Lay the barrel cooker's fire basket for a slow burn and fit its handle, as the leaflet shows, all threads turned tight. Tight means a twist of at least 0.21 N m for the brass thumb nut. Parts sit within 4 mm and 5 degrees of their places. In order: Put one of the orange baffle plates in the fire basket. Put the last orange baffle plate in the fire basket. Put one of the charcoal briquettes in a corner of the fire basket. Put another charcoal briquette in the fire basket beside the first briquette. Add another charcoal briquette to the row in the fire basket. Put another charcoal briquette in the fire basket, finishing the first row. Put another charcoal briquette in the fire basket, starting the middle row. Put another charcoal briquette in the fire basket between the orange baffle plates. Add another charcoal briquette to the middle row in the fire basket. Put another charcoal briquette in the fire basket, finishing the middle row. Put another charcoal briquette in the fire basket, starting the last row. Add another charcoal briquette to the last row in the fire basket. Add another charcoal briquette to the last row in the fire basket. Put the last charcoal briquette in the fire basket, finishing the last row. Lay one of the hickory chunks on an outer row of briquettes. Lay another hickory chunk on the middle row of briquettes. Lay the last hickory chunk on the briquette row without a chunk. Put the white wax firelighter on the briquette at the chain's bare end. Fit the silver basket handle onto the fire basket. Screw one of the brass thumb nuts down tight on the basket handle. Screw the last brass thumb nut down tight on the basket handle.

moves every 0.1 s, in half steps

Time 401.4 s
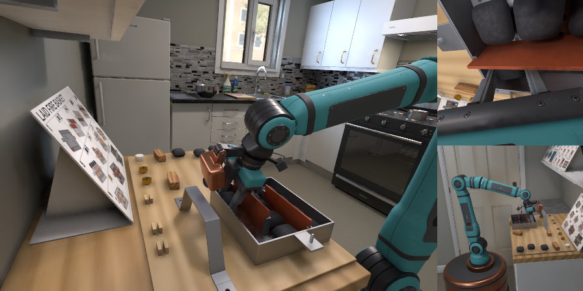C518 R509582382471593522540532414047

hold
hold
hold
R502500501
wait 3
R502498501502500501508
hold
hold
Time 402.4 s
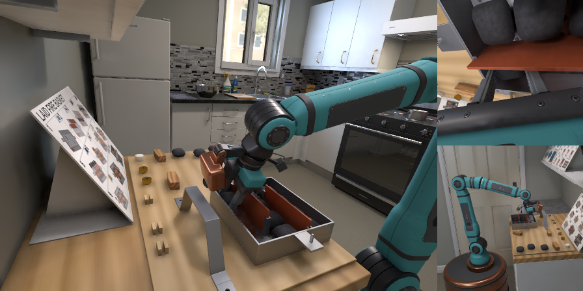C518 R509583382471593522540533414047

R502498501500500500500
hold
hold
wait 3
R502500501500500500510
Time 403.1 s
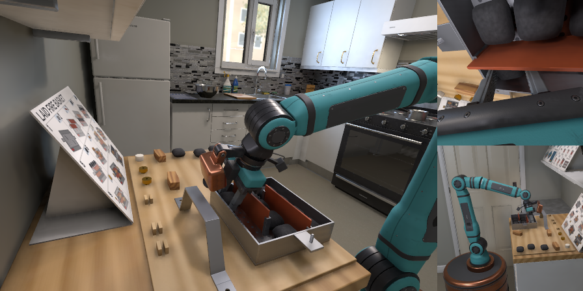C518 R509583383471593522540533414048

R502500501500500500503
hold
hold
hold
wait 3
